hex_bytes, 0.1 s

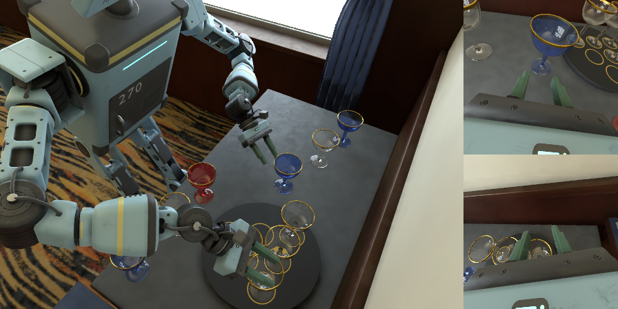R 85 694 291, 79 56 -24, -29 0 -96, 44. L 134 848 759, 53 55 -65, -77 -1 -64, 44. Base. Camera 920, 0 74 67, 100 0 0

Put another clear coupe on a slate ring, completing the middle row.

8008008008008008009A881F6D57EA8897F879D9A7800800800
